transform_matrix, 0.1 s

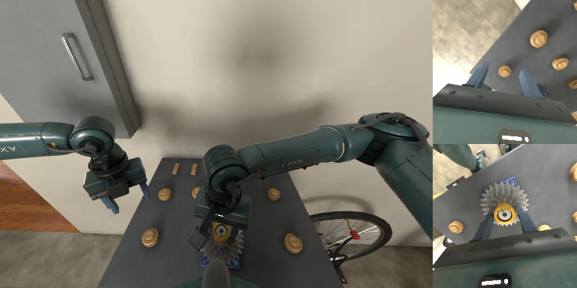R 295 -12 92, 0 0 -100, 25 97 0, 52. L 355 227 116, 0 0 -100, 48 -88 0, 67. Base. Head 0 35. Camera 117 0 476, 81 0 -58, 0 -100 0
right matrix: -0.967 0.254 -0.003 0.295 0.254 0.967 0.001 -0.012 0.003 0.000 -1.000 0.092; gripper: 0.052
left matrix: 0.876 0.483 0.001 0.355 0.483 -0.876 -0.004 0.227 -0.001 0.004 -1.000 0.116; gripper: 0.067
base: 0.000 0.000 0.000
head: 0.000 0.619

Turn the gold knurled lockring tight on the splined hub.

right matrix: -0.975 -0.222 -0.004 0.295 -0.222 0.975 0.004 -0.013 0.003 0.004 -1.000 0.092
head: -0.001 0.619
